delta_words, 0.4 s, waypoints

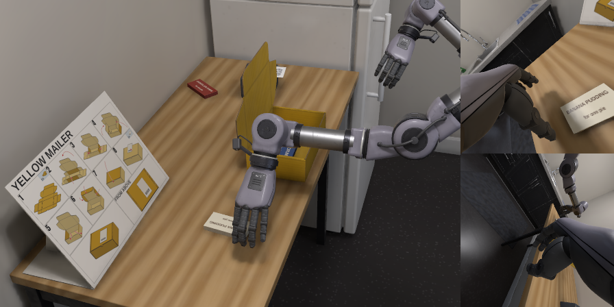R 441 855 1590, -39 92 3, -30 -10 -95, 37, tips 15 21 124, 23 73 125, 5 73 126, -13 74 122, -34 74 109. L -14 886 994, 0 100 0, 41 0 91, 96, tips 15 12 123, 26 -106 124, 5 -106 125, -16 -106 122, -39 -101 104. Base. Camera 1809, -4 57 82, 100 7 0

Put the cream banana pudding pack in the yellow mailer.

R left 2 up 2 away 3 tipaway 0 open 1t500500500i500500500m500501500r500500500l500500500 L left 2 up 1 away 3 tipaway 0t500500500i500500500r500501500l499499499 B574475500
